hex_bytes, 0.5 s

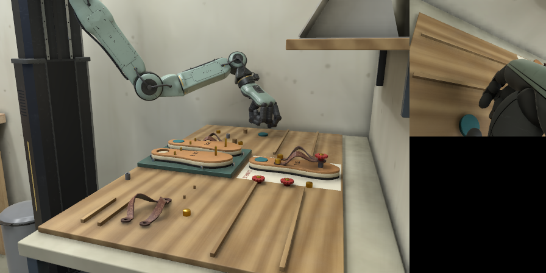R 215 300 1303, 1 100 0, 64 0 -77, 21, tips 22 28 128, 23 84 130, 8 52 89, -13 48 79. Base. Camera 343, 0 25 97, 100 0 0

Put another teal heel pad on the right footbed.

7EB818928800800800D1B800800800800800800800800800800800800800800800
